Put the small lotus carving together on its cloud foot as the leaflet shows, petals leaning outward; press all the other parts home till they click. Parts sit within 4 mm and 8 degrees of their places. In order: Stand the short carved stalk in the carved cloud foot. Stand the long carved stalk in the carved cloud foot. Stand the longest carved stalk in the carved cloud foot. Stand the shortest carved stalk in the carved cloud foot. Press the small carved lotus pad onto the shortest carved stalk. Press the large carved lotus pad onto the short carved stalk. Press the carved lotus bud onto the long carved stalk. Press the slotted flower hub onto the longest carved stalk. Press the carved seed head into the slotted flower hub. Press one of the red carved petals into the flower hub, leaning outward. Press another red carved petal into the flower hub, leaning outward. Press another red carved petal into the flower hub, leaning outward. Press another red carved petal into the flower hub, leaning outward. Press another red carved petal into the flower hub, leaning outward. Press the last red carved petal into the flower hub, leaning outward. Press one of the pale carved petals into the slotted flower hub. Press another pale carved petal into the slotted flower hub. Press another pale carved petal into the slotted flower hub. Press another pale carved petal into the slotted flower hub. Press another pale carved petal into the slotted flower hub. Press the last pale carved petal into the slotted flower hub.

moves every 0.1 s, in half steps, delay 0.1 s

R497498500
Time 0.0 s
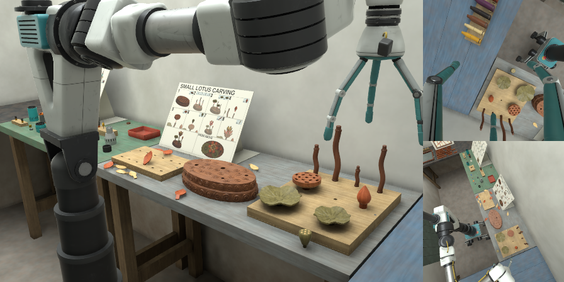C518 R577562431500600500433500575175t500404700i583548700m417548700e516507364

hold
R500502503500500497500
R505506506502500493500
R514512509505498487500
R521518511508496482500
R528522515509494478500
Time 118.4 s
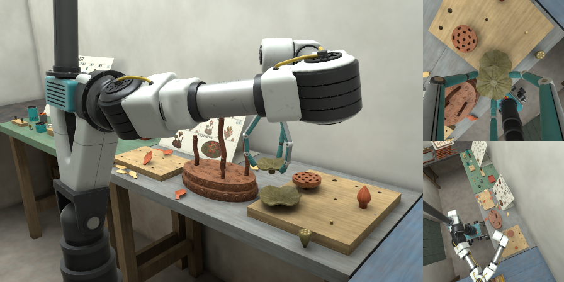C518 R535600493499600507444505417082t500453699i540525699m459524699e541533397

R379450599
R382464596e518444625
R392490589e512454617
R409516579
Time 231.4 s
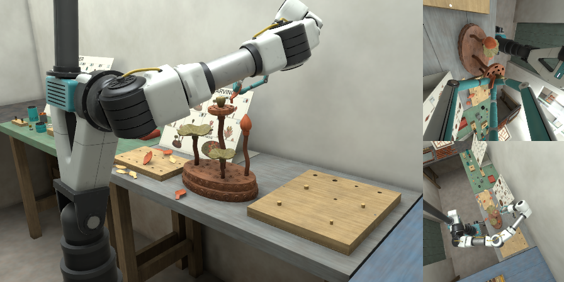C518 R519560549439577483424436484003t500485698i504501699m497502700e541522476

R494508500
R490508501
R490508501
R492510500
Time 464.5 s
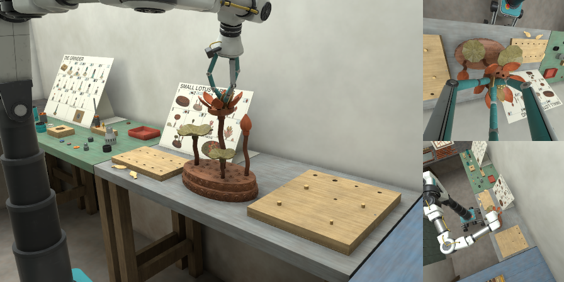C518 R508563538490593535474464589008t500484698i507504700m494504700e470488436

hold
Rt500499501
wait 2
R497494500
R497488500
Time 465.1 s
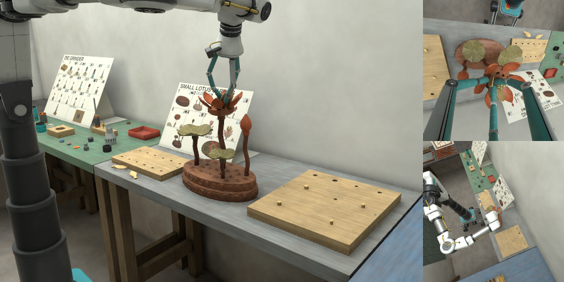C518 R508563538490593535474464589012t500480699i507504700m492505700e470488436

R497480497
R499472496
R497464494
R497460494499500501500
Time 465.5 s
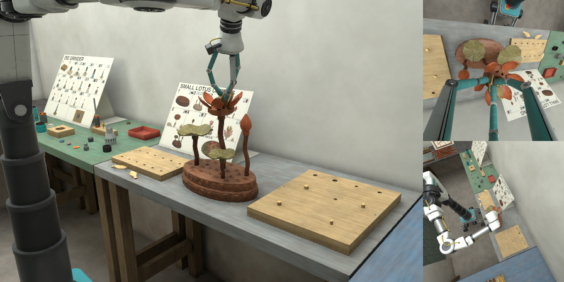C518 R508560538491593535473464589012t500480699i507504700m492505700e469487436

R497460494
R497464494
R499472496
R497480497
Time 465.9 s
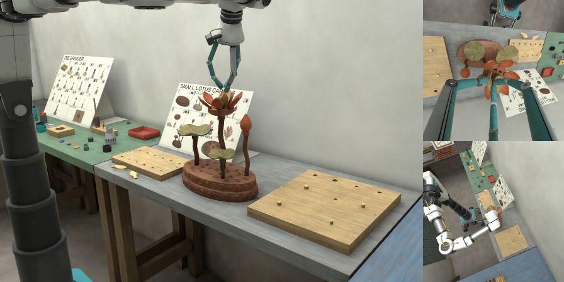C518 R508554537490593535474464590012t500480699i507504700m492505700e469487435

hold
hold
hold
hold
R493492501499498499500i510505499m491505499
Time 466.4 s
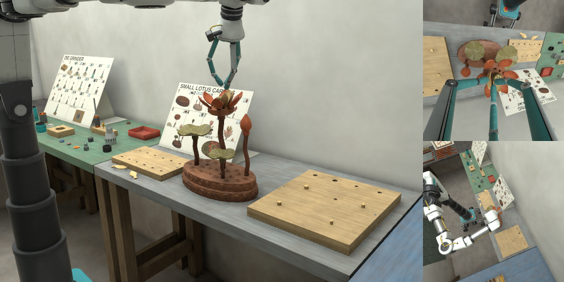C518 R508553536490593535474464590012t500480699i507504700m492505700e469486435

R486486505499494496500t500496500i513507499m488507499
R463484515498482491500i511506500m489506500
R435488527498468486500
R401498543494450479500
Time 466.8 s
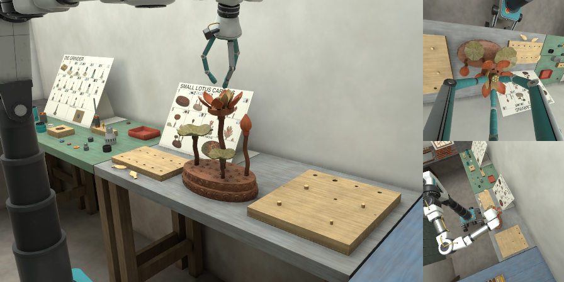C518 R505551538491594533468466588032t500477699i519511699m481511699e469486435

R375512553493436474500
R362532557490428474500
R362552557490426474500
R372576553491430478500
